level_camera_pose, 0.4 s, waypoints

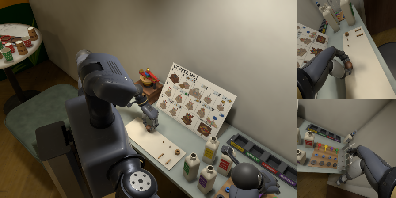R 337 799 385, 0 100 0, 91 0 41, 96, tips 15 -12 123, 21 106 124, 4 106 125, -13 107 122, -28 104 102. L -11 1094 906, -9 98 -15, -86 0 51, 22, tips 15 -27 124, 24 -64 125, 6 -64 125, -10 -40 61, -21 -40 54. Base. Camera 1939, -1 70 72, 100 1 0
R584700346500600500591500541096t500500500i500500500m500500500r500500500l500500500 L497774477491598485414500551022t500500500i500500500m500500500r500500500l500500500 B500500500

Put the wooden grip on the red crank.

L497772477491598485414500551007t500487497i499506498m500506498r500500497l500500498
